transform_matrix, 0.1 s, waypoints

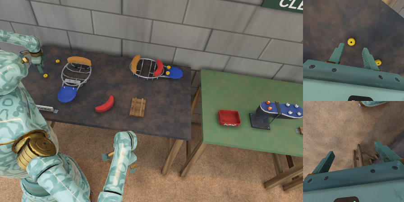R 339 -378 206, 0 0 -100, -1 100 1, 110. L 292 497 80, -1 -1 -100, 49 87 -1, 50. Base. Camera 112 -686 1218, 43 40 -81, 78 -62 11
right matrix: -1.000 -0.006 -0.003 0.339 -0.006 1.000 0.005 -0.378 0.003 0.005 -1.000 0.206; gripper: 0.110
left matrix: -0.870 0.494 -0.013 0.292 0.494 0.870 -0.005 0.497 0.009 -0.011 -1.000 0.080; gripper: 0.050
base: 0.000 0.000 0.000

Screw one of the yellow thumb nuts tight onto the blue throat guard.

right matrix: -1.000 0.000 0.000 0.339 0.000 1.000 0.000 -0.379 0.000 0.000 -1.000 0.206
left matrix: -0.869 0.495 -0.012 0.293 0.495 0.869 -0.004 0.497 0.008 -0.009 -1.000 0.078
